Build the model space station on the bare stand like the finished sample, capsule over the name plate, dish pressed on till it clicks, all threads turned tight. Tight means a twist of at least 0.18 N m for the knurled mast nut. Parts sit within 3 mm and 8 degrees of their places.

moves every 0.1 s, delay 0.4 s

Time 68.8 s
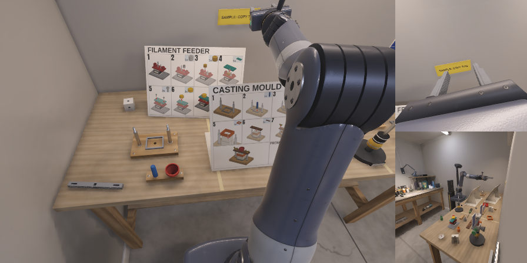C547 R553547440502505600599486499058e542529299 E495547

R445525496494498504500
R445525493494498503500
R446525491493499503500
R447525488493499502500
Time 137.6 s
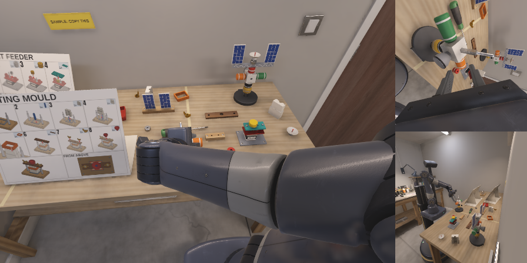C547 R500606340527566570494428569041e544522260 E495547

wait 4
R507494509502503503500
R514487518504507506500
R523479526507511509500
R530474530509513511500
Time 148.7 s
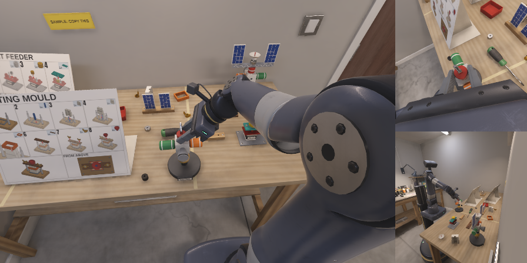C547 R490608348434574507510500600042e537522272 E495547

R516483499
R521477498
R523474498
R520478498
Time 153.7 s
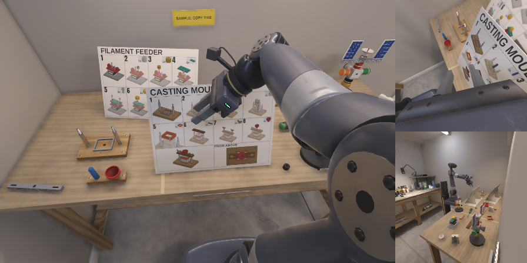C547 R502584346433574507510500599040e538522261 E495547

R489504498500501500500
R476509496
R463514492500502499500
R454517488500503499500
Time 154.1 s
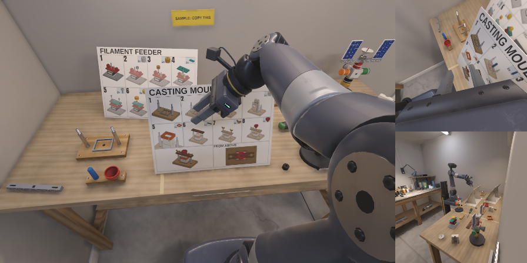C547 R502585346433574507510500599040e538522261 E495547

R449518485500503500500
R447517486500503500500
R446516490500502501500
R444515495
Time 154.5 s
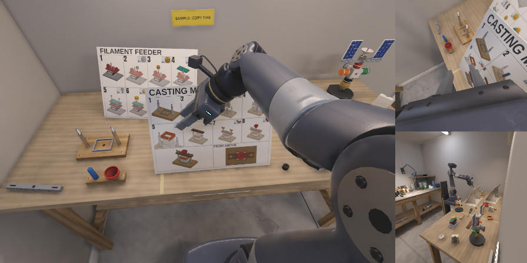C547 R487590343435575509513500599040e539522259 E495547

R444514502501500502500
R443513507
R443514509500499502500
R444515509500498501500
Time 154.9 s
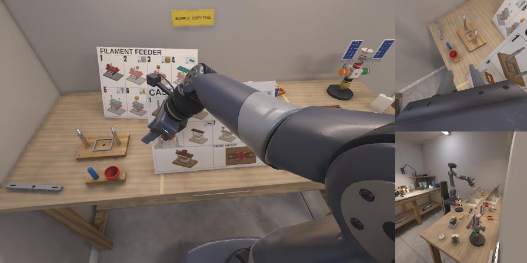C547 R460598340435575511516500599040e538522265 E495547

R445517505500498501500
R445519501500498502500
R446520497500498502500
R446522494500498502500
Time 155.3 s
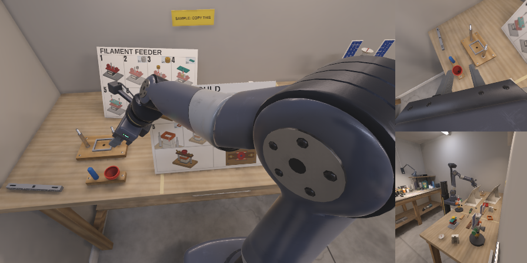C547 R439604343434575510514499599040e526524278 E495547

R448523490
R450524487500499502500
R451525483500498502500
R453525481500498502500
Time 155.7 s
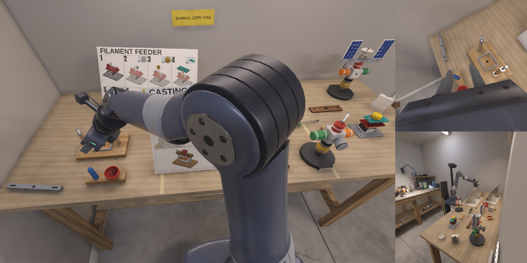C547 R415613342433574507511500599040e510530288 E495547

R454527478500498502500
R458526477500498502500
R467521480
R477515485500499502500
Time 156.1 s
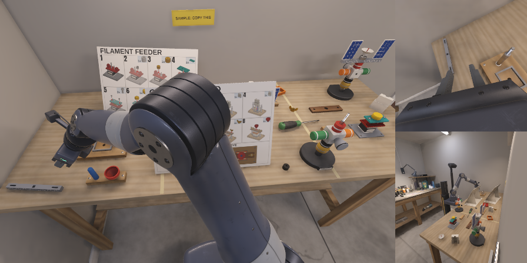C547 R394624336431573506508500600040e494539292 E495547

R486510490
R492506493
R497502497
hold
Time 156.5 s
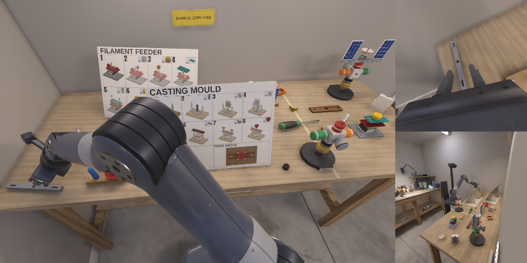C547 R379633328430571504506500600040e483547292 E495547

hold
R501499499
hold
hold
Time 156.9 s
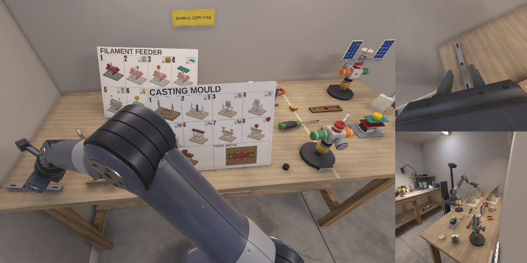C547 R377635326430571504506500600040e481548291 E495547

R501499500
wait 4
R501498499
hold
hold
hold
R496508501
R490516502500499500500
R485520502
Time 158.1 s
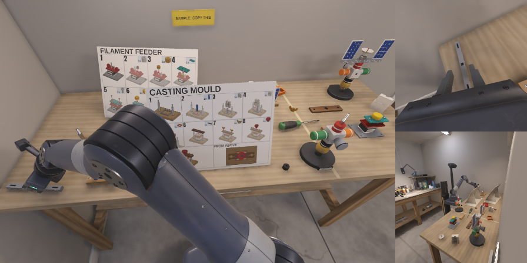C547 R376635326430571504506500600040e481548291 E495547

R485519501
R488515500
R491510500
R495504500
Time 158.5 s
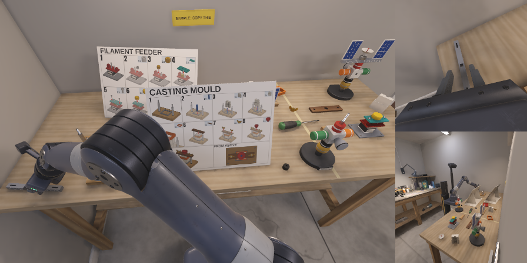C547 R371642326430571503505500600040e477553293 E495547

R499501500
hold
R502499500501500500460
hold
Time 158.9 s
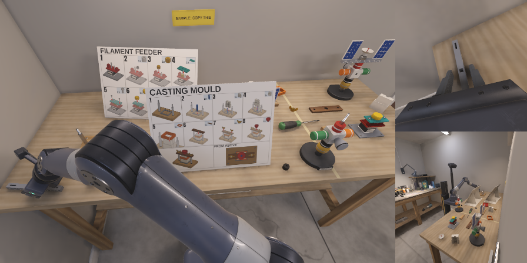C547 R368646327430571503505500600040e473558294 E495547

hold
hold
hold
hold
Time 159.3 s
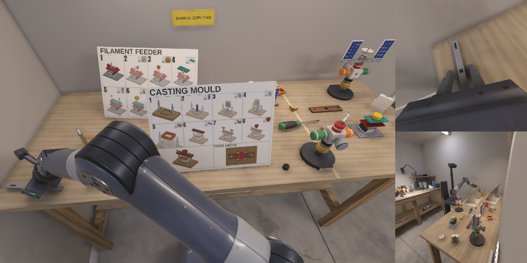C547 R368646327430571504505500600031e473558294 E495547

hold
hold
R501487501
R501474505500501502500
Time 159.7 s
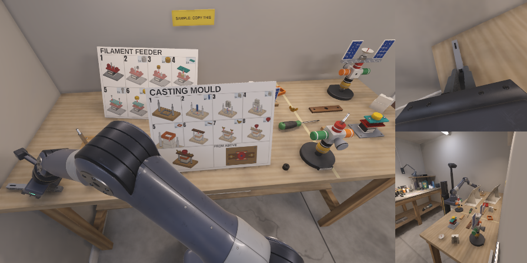C547 R368646327430571504505500600016e473558294 E495547

R503465517500504505500
R506463529501507508500
R509461539502510510500
R512461545502512511500
R516463546503513511500
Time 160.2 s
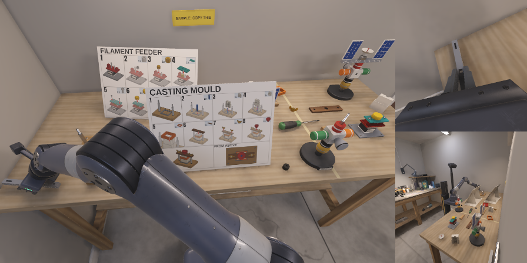C547 R368637330428569506508500600016e476555294 E495547

R520465546503513510500
R524465546503514508500
R526467545503514507500
R529468544503514507500
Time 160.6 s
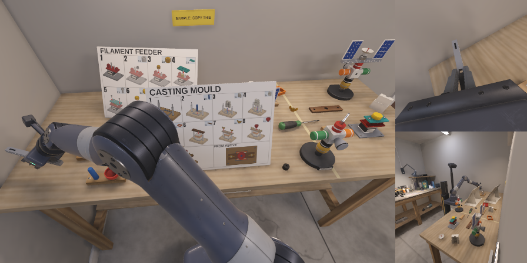C547 R373621348420556521524499597016e483549296 E495547

R532470543503514507500
R535470542503515507500
R536470540503515506500
R538470538504515506500
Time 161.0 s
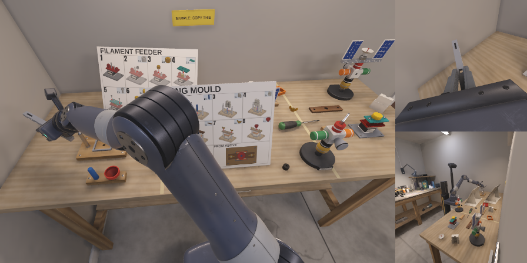C547 R384607368420546539543499590016e491544299 E495547

R541470536504514506500
R543471534503514507500
R544471533503514507500
R546471531504515506500
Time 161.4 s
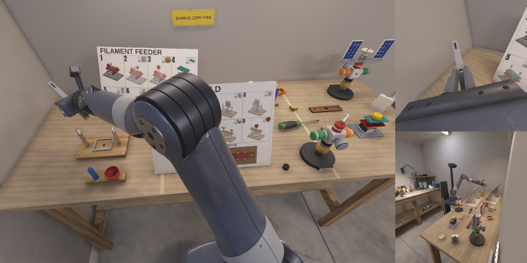C547 R399594386427536558562500578016e498540299 E495547

R548471529504515506500
R548471526504514507500
R550471525504514507500
R552472522504514506500
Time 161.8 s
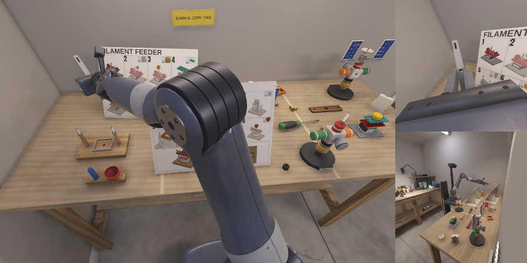C547 R417582400438526574577503564016e506536298 E495547

R553472519504514506500
R554473517504515506500
R555475515504515506500
R556476513504515506500
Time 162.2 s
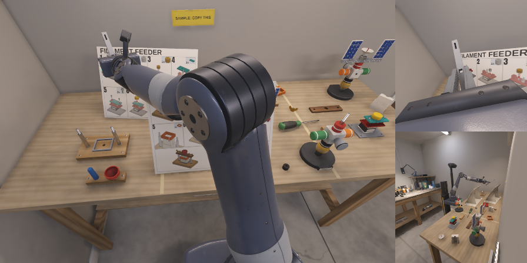C547 R441568412455515588589508545016e513532296 E495547

R558478510503515505500
R559480507502516504500
R561482505502516504500
R561486502501516504500
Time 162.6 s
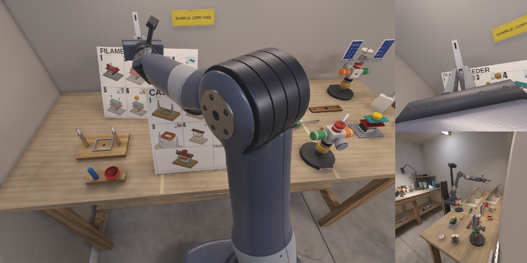C547 R461559418471507596595514528016e520529293 E495547

R562488499500517504500
R561489496499517504500
R561492493498517504500
R561494489497517504500
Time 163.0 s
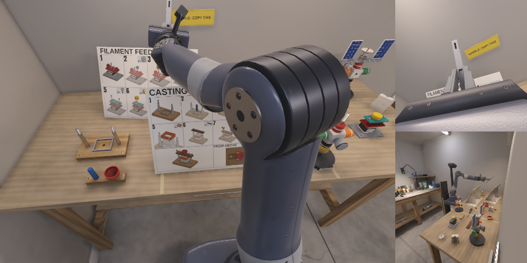C547 R487551420494504600598519505016e526526289 E495547

R561496486497517504500
R561499483496518504500
R559500480495517504500
R558503476494517504500
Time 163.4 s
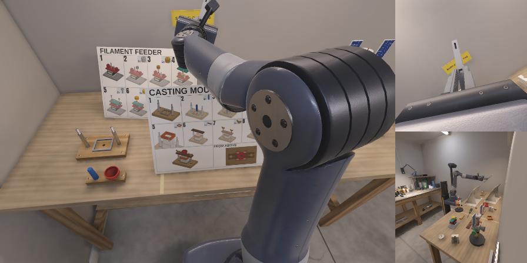C547 R513548417518506598595525481016e531524283 E495547

R556505473494517505500
R554507469493517506500
R551509466492517506500
R548511463491516506500
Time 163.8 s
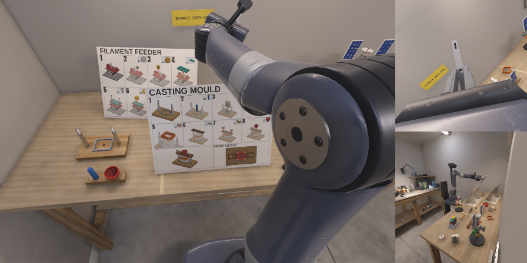C547 R538548409542514590585528456016e535523277 E495547

R546514461490516507500
R543517458489516509500
R540520457488515509500
R539526460487515509500
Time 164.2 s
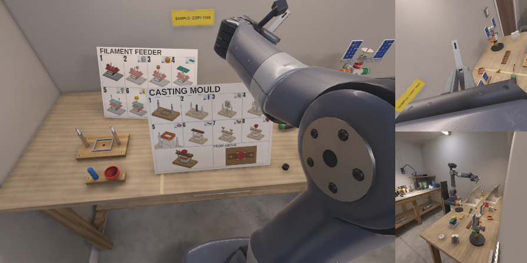C547 R563553392562530573567528431016e538522269 E495547

R537528465487515509500
R523519480491510506500
R508506493
hold
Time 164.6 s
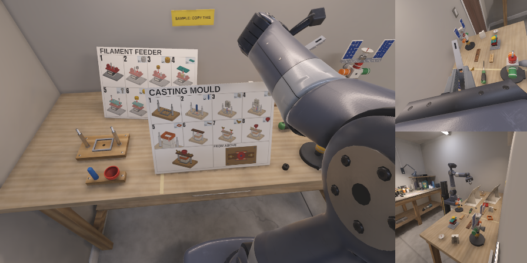C547 R580562375570550550546522414016e538522262 E495547

hold
hold
hold
R500500501
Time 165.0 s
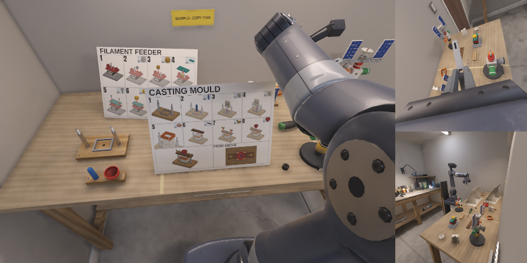C547 R584566371571555543540519410016e538522263 E495547

hold
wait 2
R518517491494507503500
R536533483489513506500
R542539484488515507500
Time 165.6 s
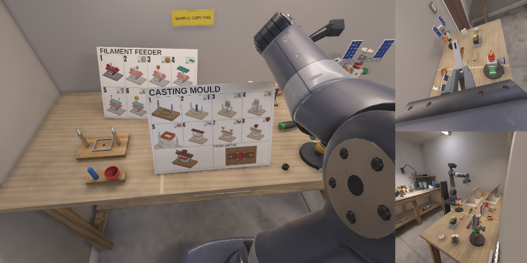C547 R584566371571555543540519410016e538522263 E495547

R539536486489514506500
R531529488491512505500
R521520491493508504500
R513513493496505502500
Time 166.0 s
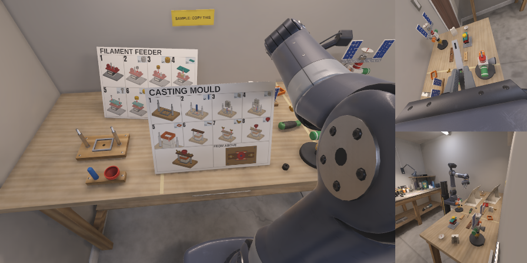C547 R598579366572566522522508403016e540522271 E495547

R508508495498503501500
R504504497
hold
hold
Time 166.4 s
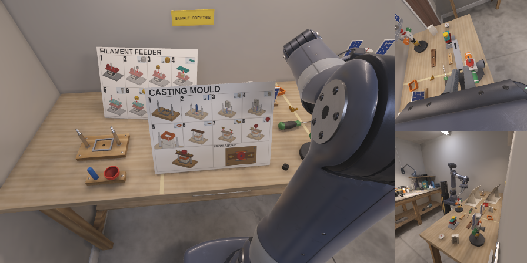C547 R606587362570570509511501401016e543523279 E495547

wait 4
R508500497
R517501495
R523502493
R523502493
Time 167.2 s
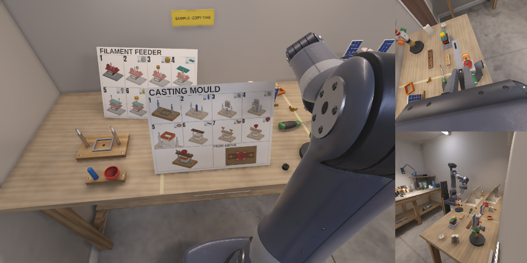C547 R607588362570571507510500401016e543523280 E495547

R517504495
R510507497
R504509498
R501508499
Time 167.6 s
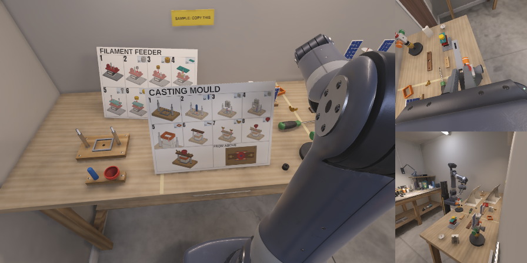C547 R614589359570571507510500401016e545524280 E495547

R501506500
hold
hold
R501507500
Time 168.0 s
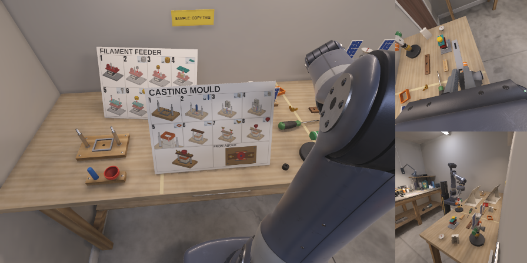C547 R618592358570571507510500401016e546524281 E495547

R501513500
R501515499
R501513499
R501511499
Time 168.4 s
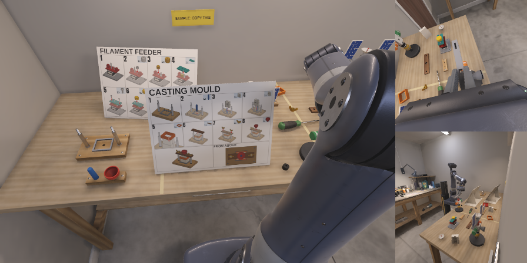C547 R618593358570571507510500401016e546524281 E495547

R501508500
R501508500
hold
hold
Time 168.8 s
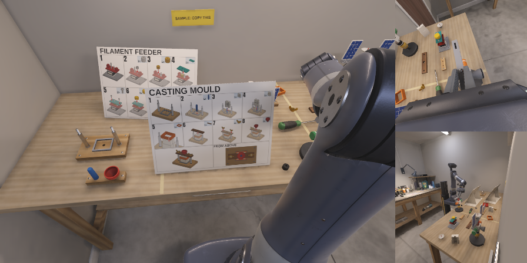C547 R618598358570571507510500401016e547524283 E495547

R501502500
R500497500
R500496500
hold
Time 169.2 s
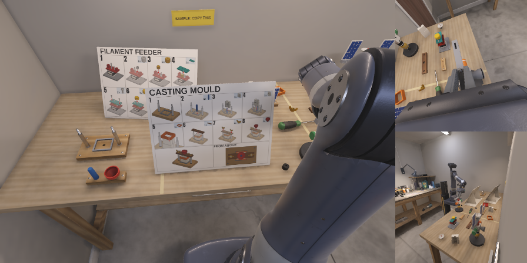C547 R618599359571570508511500401016e547524283 E495547

R500501499
R500503500
R500504500
R500504500
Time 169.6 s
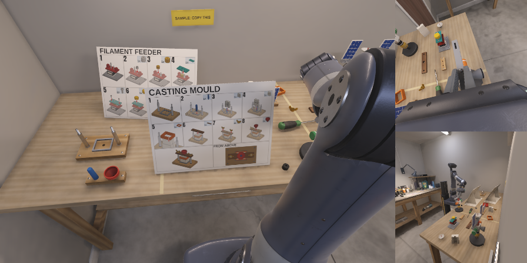C547 R618598358570571507510500401016e546524283 E495547

hold
hold
R500500499
R499497499
